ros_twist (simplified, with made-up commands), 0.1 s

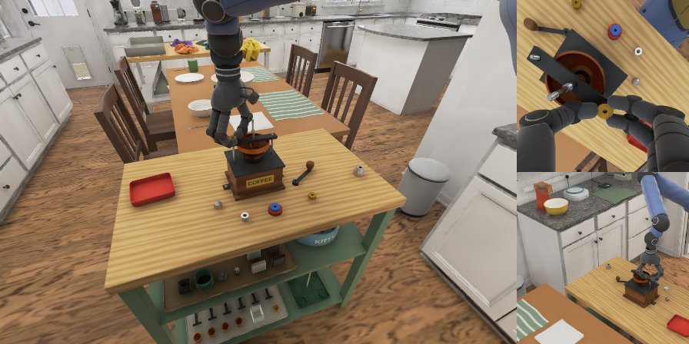R 746 40 171, 0 0 -100, -78 62 0, 11, tips 0 -18 158, 15 16 159, -15 16 159. Base. Head -3 38. Camera 143 -7 526, 79 -3 -62, -4 -100 0

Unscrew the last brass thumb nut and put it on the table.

twist: {linear: {x: 0.004, y: 0.009, z: -0.007}, angular: {x: 0.02, y: -0.02, z: 1.89}}
gripper: {position: 0.001}
thumb: {thumb_x: 0.000, thumb_y: -0.018, thumb_z: 0.005}
index: {index_x: 0.000, index_y: 0.018, index_z: 0.005}
middle: {middle_x: 0.000, middle_y: 0.000, middle_z: 0.000}
cmd_vel: {linear: {x: 0.000, y: 0.000}, angular: {z: 0.00}}
head: {pan: 0.00, tilt: 0.00}
